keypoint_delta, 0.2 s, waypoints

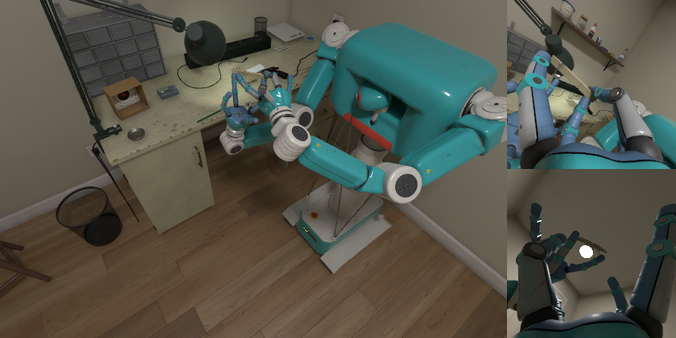R -21 452 650, 24 -97 -9, -91 -19 -38, 87, tips 0 -53 123, 96 0 108, 0 47 123, -92 0 112. L 34 396 647, -27 -21 94, 26 -95 -14, 4, tips 0 8 123, 75 0 122, 0 -9 122, -76 0 122. Camera 1540, 0 77 64, 100 -1 0

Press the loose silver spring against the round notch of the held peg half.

R507493500494504504537504497t500508500i500500501m500488500r497500498 L508496494513502503515494502t500482488i500500500m500522484r500500500
